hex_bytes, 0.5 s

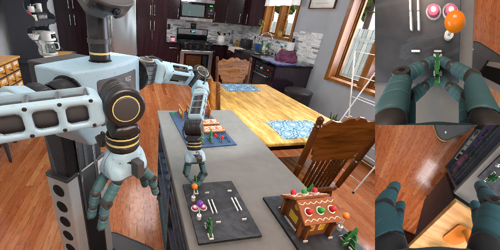R -102 363 370, 0 100 0, 66 0 75, 112, tips 19 -66 131, 19 66 131, -19 66 131, -19 -66 131. L 78 606 743, 10 93 -34, -98 3 -19, 0, tips 19 8 131, 19 -9 131, -19 -8 130, -19 8 130. Base. Camera 653, 3 43 90, 100 -8 0

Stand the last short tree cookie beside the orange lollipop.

7FF7FC80180080080000080080080080080080080080080080080080080A8008438076E580FFFF800800800800800800800800800800800800800800800
